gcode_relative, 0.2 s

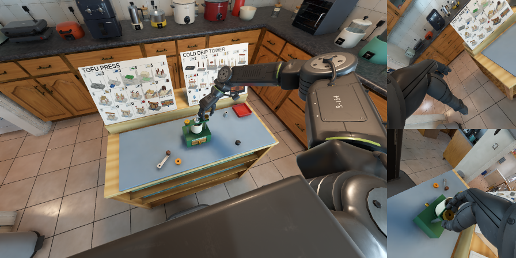R 514 -212 973, -1 -2 -100, -19 98 -2, 28, tips 13 18 104, 21 58 106, 6 59 105, -8 35 47, -18 35 43. L 325 488 1186, 0 0 -100, -100 0 0, 81, tips 13 10 103, 18 -89 104, 3 -89 105, -11 -90 102, -24 -88 86. Base. Head -17 54. Camera 122 -21 1464, 56 -17 -81, -29 -96 0

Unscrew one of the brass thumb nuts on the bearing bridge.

T1 G91 G1 X0.5 Y-1.2 Z0.0 A-0.4 B0.1 C-22.3 S28.4
T1 M100 (middle) 0.1 1.1 -0.9
T2 G91 G1 X0.0 Y-0.4 Z0.1
